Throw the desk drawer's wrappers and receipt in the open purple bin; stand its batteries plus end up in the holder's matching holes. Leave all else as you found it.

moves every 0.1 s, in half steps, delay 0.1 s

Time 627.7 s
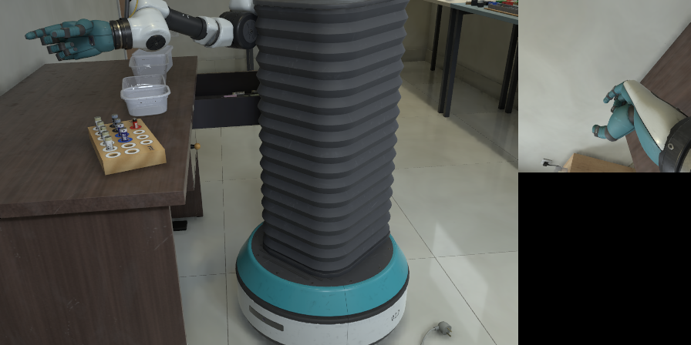C525 R397535493462483409408508537034t515513624i515580625m506543574r490540566l479539560e485555591

R523464522480464538500
R522478519494462540500
R522494514507462541500
R518510516519462537500
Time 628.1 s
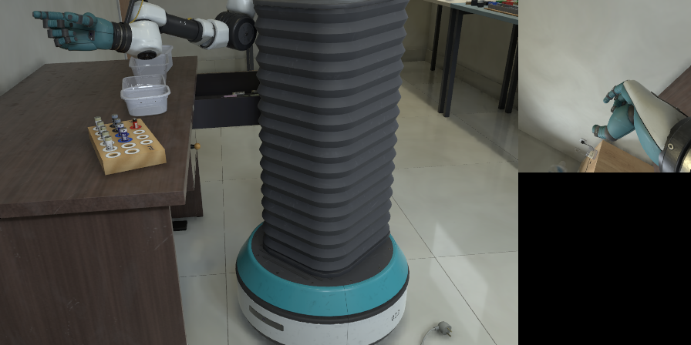C525 R402531497495472404402483510034t515513624i515580625m506543574r490540566l479539560e481556600

R516522517527464536500
R511532519532466532500
R509540520535468528500
R504546524535472524500
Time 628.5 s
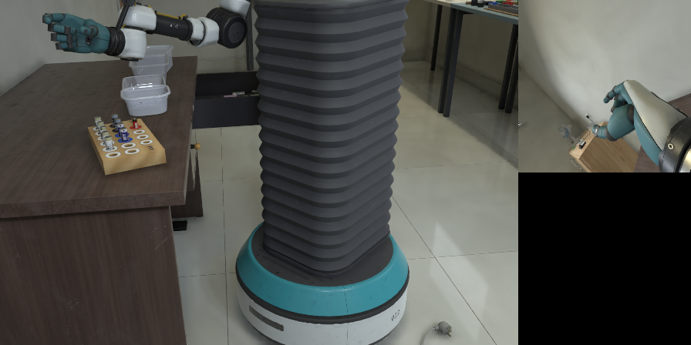C525 R405540501521495402409464482034t515513624i515580625m506543574r490540566l479539560e474554608

R502546528535474519500
R500544529533480514500
R497540528529482511500
R498534525526486508500
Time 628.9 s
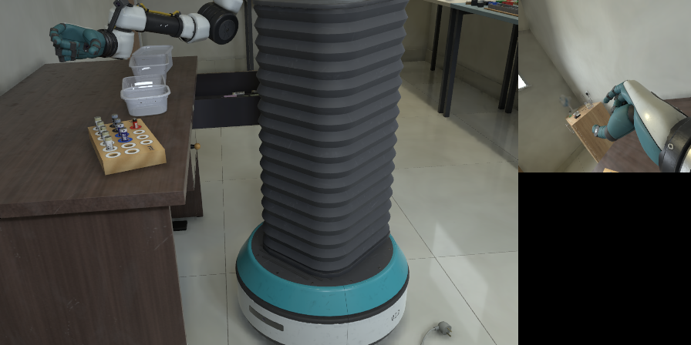C525 R405549506533515407415462464034t515513624i515580625m506543574r490540566l479539560e469552614

R497526523520490506500
R499518518515494504500
R500510511510496502500
R502502504505498502500
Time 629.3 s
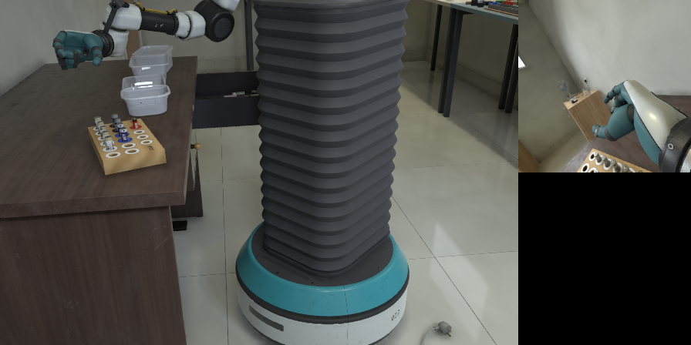C525 R404554510537527411418464455034t515513624i515580625m506543574r490540566l479539560e466551616

hold
hold
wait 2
R528506518509486500500
R553518540518472501500
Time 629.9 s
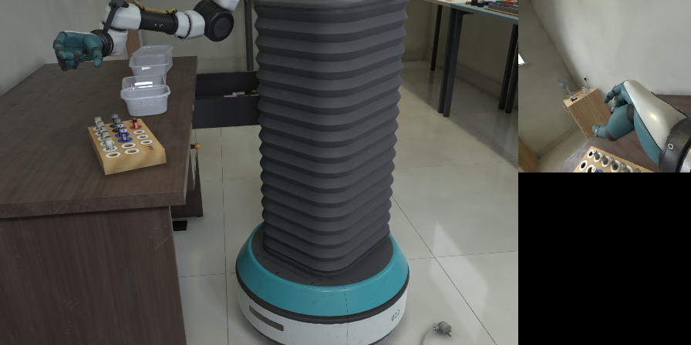C525 R405554511539529413420464452034t515513624i515580625m506543574r490540566l479539560e466551617

R580532565529458500500
R592538577535452500500
R600540586539450498500
R600538591540450495500
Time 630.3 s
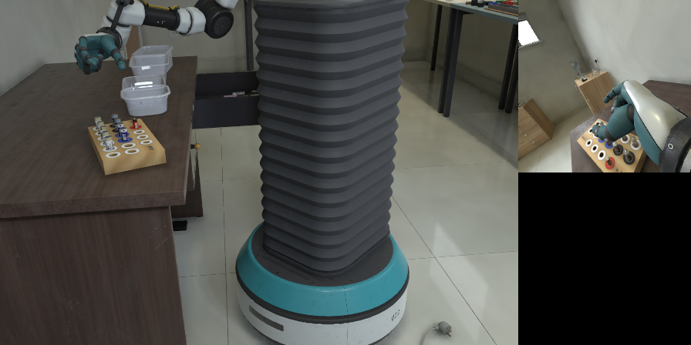C525 R420561523559543432435475428034t515513624i515580625m506543574r490540566l479539560e466549630

R600538595540452495500
R599536598541452493500
R597536603542456490500
R593534605543458489500
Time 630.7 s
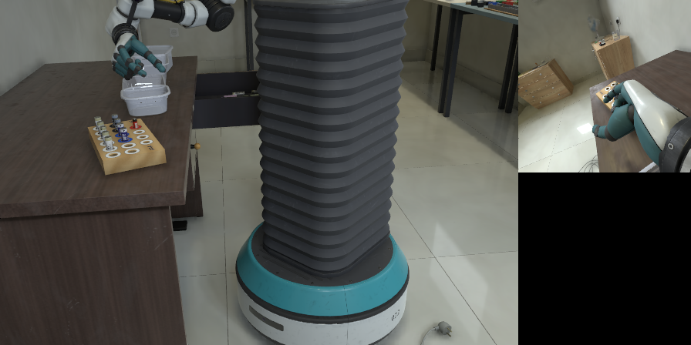C525 R441571546579554470463503407034t515513624i515580625m506543574r490540566l479539560e466545642

R590534608543460487500
R587534610544464487500
R585534615547468483500
R579534618551474482500
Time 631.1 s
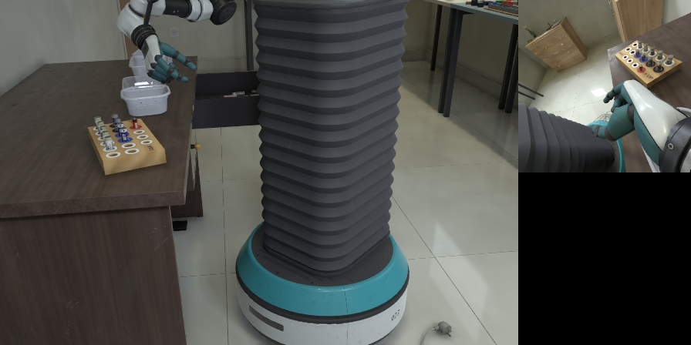C525 R458578568586550505487533407034t515513624i515580625m506543574r490540566l479539560e469542652

R572536621557480481500
R566538622560486482500
R561540626564492482500
R558540630568496485500
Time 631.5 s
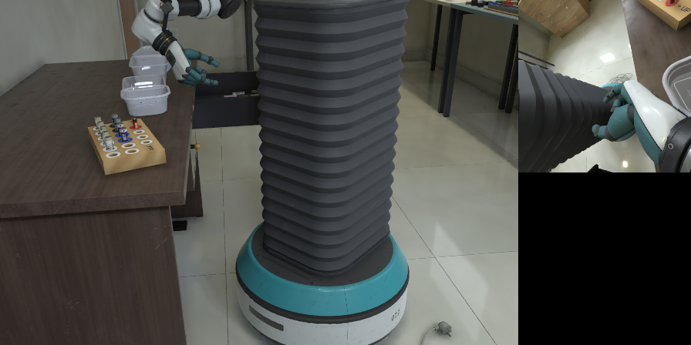C525 R470584590589535528500563422034t515513624i515580625m506543574r490540566l479539560e474538661

R553540632574500489500
R550538631574504493500
R546536631576508499500
R545536633578510502500
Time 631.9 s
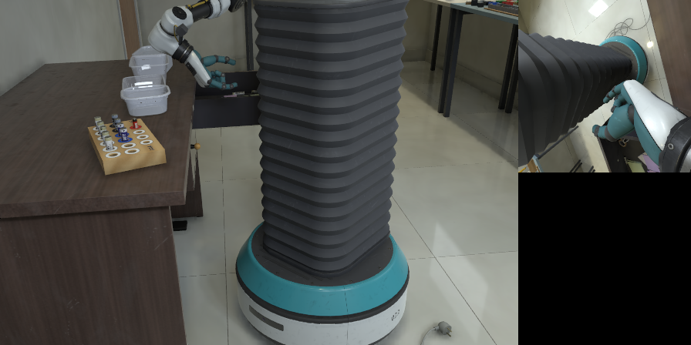C525 R481591619592510538505594465034t515513624i515580625m506543574r490540566l479539560e480534670

R541534635580514508500
R540534633578516513500
R535534631576516518500
R535534631576518523500
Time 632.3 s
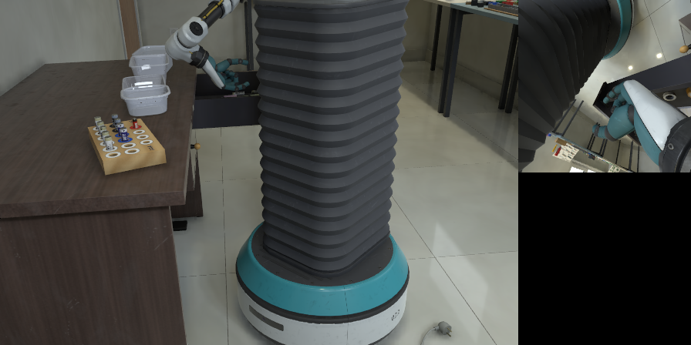C525 R488597642595499531498599511034t515513624i515580625m506543574r490540566l479539560e487528678

R531534628573522531500
R531536627572524538500
R526538626570526543500
R523536624570528548500
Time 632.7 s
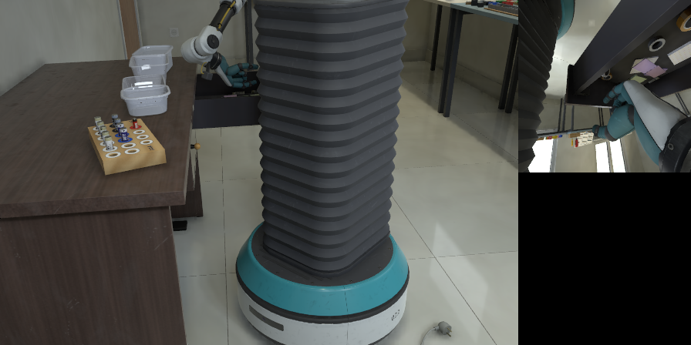C525 R495606670598510515483576563034t515513624i515580625m506543574r490540566l479539560e493522684

R518532617568530553500
R513532612567534557500
R508528601562538560500
R504524592555538559500
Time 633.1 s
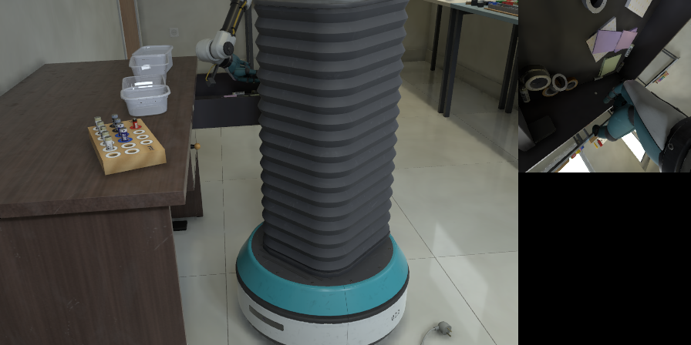C525 R497614692591541504481534592034t515513624i515580625m506543574r490540566l479539560e498516688

R502518578545534552500
R499514562538530545500
R500510544528524533500
R500504529520516524500
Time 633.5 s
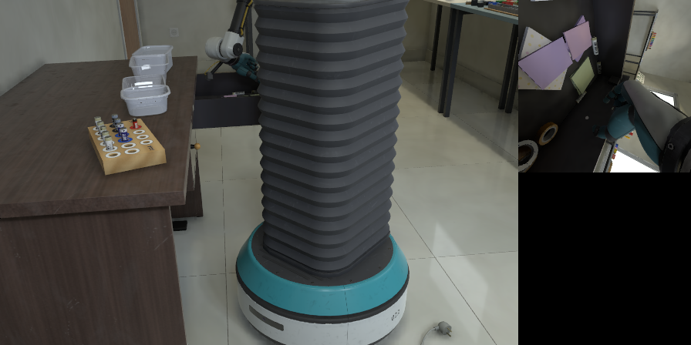C525 R497619705575567500495505600034t515513624i515580625m506543574r490540566l479539560e500513690

R501500513510508513500
R502498504
hold
hold
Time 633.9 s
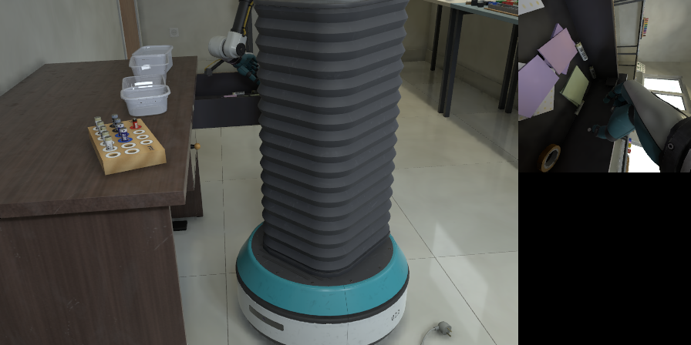C525 R497620707571571501499500600034t515513624i515580625m506543574r490540566l479539560e501512690

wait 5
R498496495
hold
hold
hold
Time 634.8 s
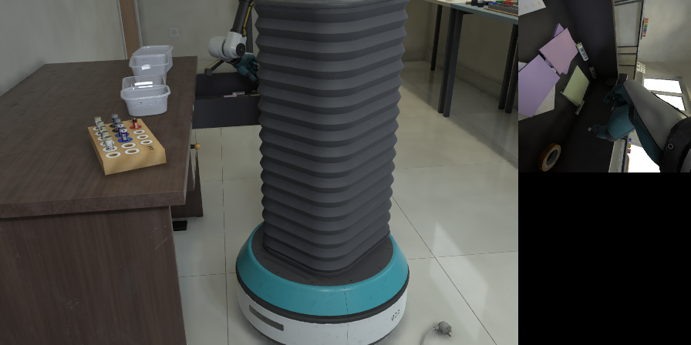C525 R496620707571571501499500600034t515513624i515580625m506543574r490540566l479539560e501512690

R513520505500496500500
R527544512500490500500
R534556511500488500500
R527550507501488502500
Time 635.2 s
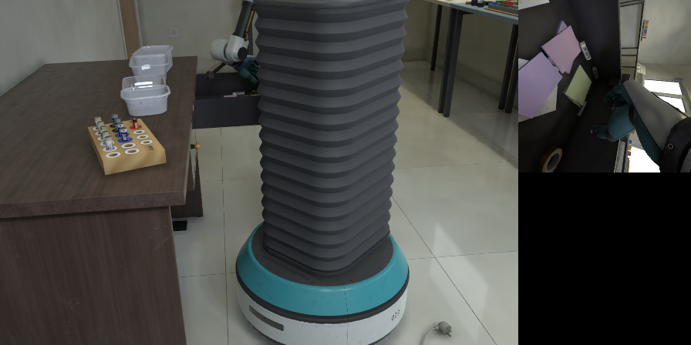C525 R499625708571570503495500600034t515513624i515580625m506543574r490540566l479539560e508521686

R520544504
R514538502
R508532503
R505526502
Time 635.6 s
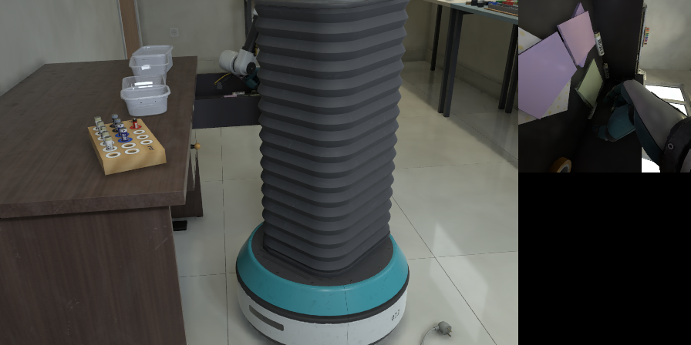C525 R503634710570571506491500600034t515513624i515580625m506543574r490540566l479539560e513529680

R503518501
R501512497
hold
R499500498
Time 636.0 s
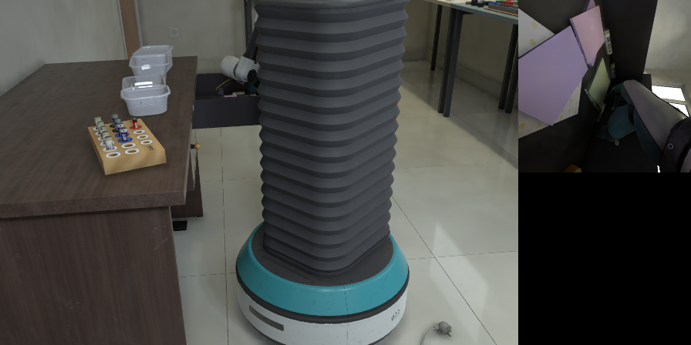C525 R503638710570571506491500600034t515513624i515580625m506543574r490540566l479539560e513533677

hold
Ri500501501
R501498497
Rt501506500i500495500
Rt501505500
Rt501505500i501495500
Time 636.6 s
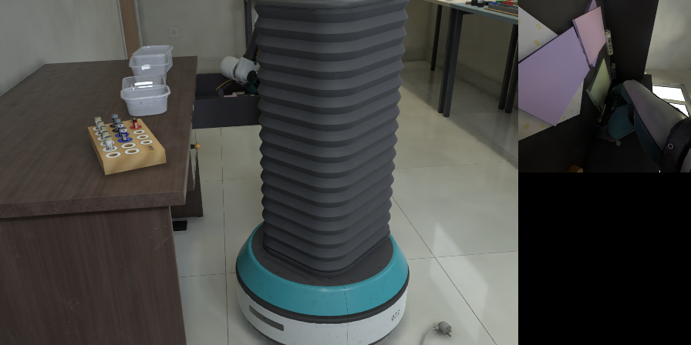C525 R503638710570571507491500600031t514515624i514578625m506543574r490540566l479539560e513533677

Rt501505500i501495500
hold
Rt501504500i500494500
Rt501501500i500498500
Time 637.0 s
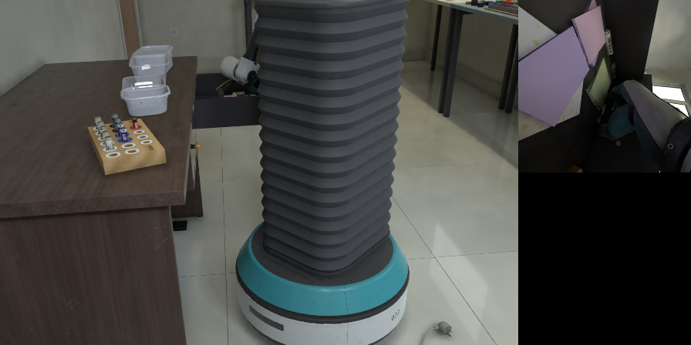C525 R503638710570571507491500600026t514518624i514575626m506543574r490540566l479539560e513533677

Rt501505499i501494499m500500499r500500499l500500499
Rt502510498i502490498m500500497r500500497l501500497
Rt502512498i502488498
Rm500500497r500500497l501501497
Ri502488498m500500497r500500497l501500497
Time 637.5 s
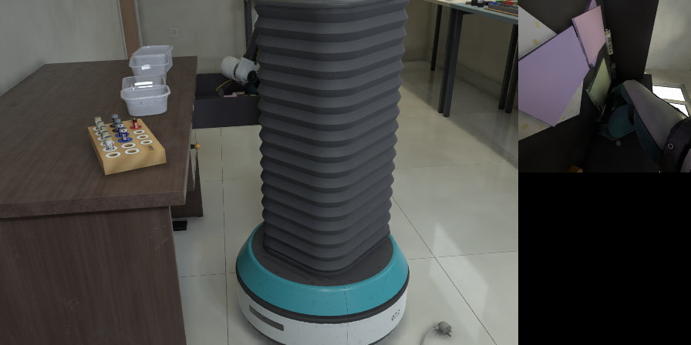C525 R504638710570571507491500600024t514520624i515574625m506543571r490540563l479539557e513533677

Rt502511498m500500497r500500497l500500498
Rm500500497r500500497l500500498
hold
R499496498m500500497r500501497l500501498
R499484498
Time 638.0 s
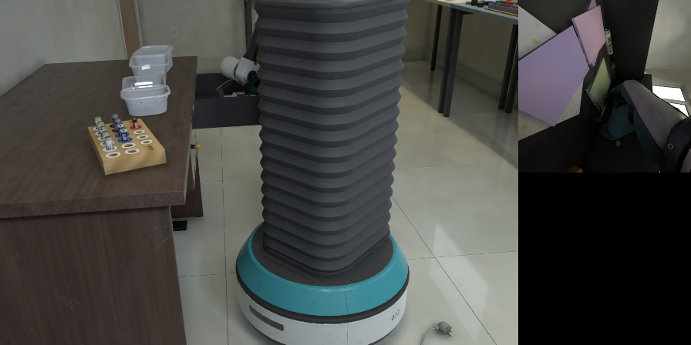C525 R504638710570571507491500600024t514520624i515574625m507543567r490540559l479540553e513533677

R496470495m500500497r500501498l500501498
R479454492500496511500
R459448486500498524500t500507499i501492499m500501498r500501499l500501499
R450452487506516543500t500504500i500495500m500501500l500501500
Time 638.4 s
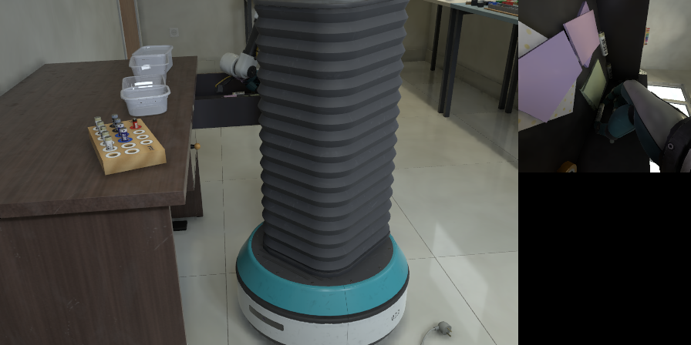C525 R501633710567574508489499599023t515520624i515573625m507543564r490541557l478541552e512524684

R454464490515538557500t500505499i500494499m500501501r500501500l500500501
R461474496522560558500t500506499i500494499
R464476499522574549500t501507499i501494499l501500500
R465474500521576532500t500501501i500498501m500499510r500498509l501498508
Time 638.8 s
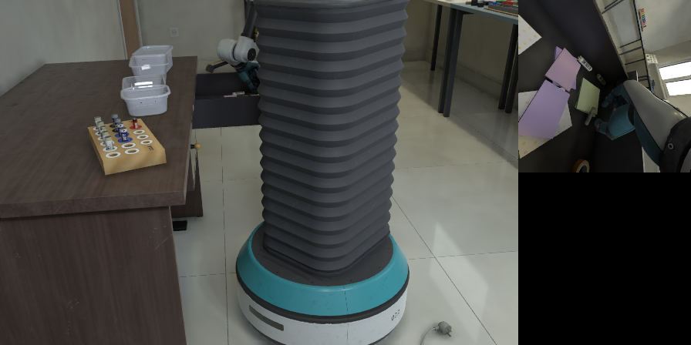C525 R490627708535594501525489596012t515528623i516565624m507545564r490542557l478541552e505513690

R478480501513550514500t500500501i499500501
R490488498t499500501i499499501l500499506
R502494499500504500500t500503500i500496500
Rt500504500i500495500
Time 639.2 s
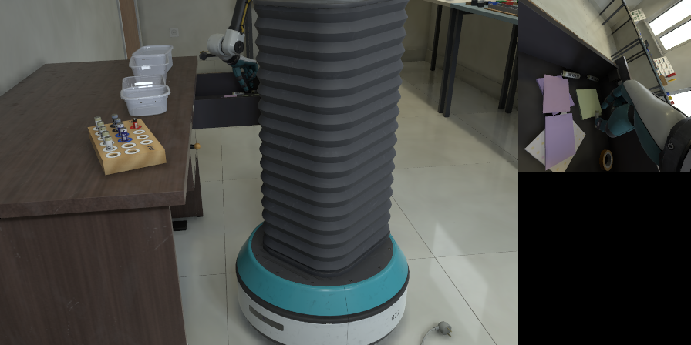C525 R487625708529596499547487587011t515528624i515564625m507543574r490540566l479539560e498509691

Rt500504500i500495500
Ri501495500
R499496498t500503500i501495500
Rt500503500i501495500
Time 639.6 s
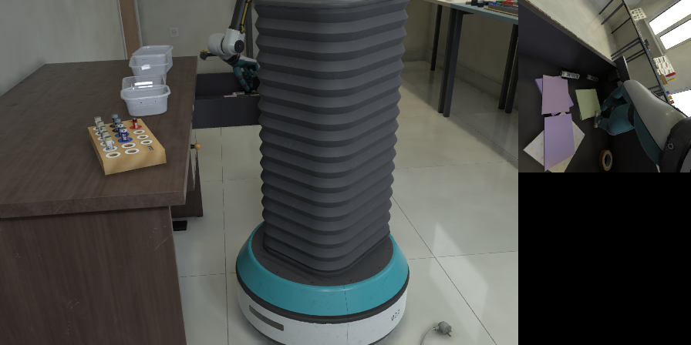C525 R487625708529596499547487587003t515532624i516558626m507544574r490540566l479539560e498509691

Rt500503500i500495500
Rt500503501i500495500
R501496497t500498500i499500500
R508500494496488495500t500493500i499512499
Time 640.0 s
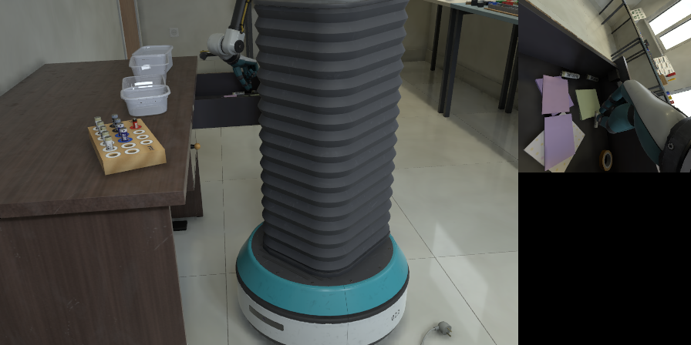C525 R487625708529596499547487587000t515536625i516552626m507544574r490540566l479539560e498509691

R519502489489472490500i498516501
R526504484479452479500i499511499
R527502481471436469500
R518502481467426460500
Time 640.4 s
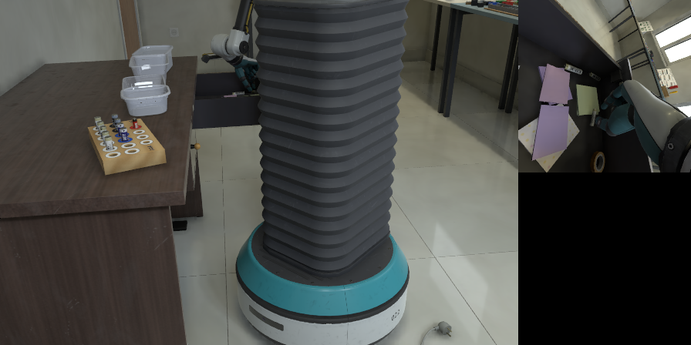C525 R492626706541591497519494598011t515529624i515565625m507544574r490540566l479539560e504511691

R510500484464422455500
R504498485464422450500
R501496487464422448500
R499496487464424448500
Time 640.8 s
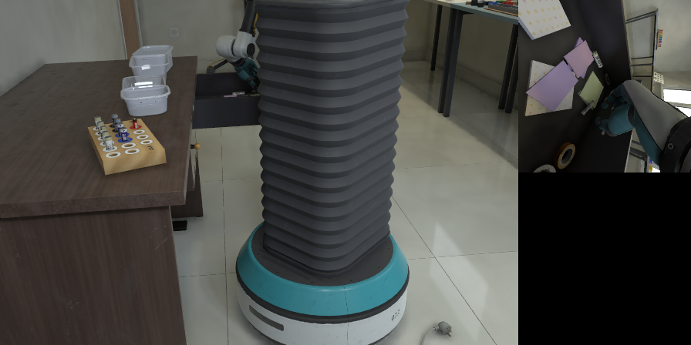C525 R494626704565576504475516596011t515529624i515565625m507544574r490540566l479539560e507513690

R499496487463424447500
R497496488465424446500
R497496488465424446500
R498496490465426446500
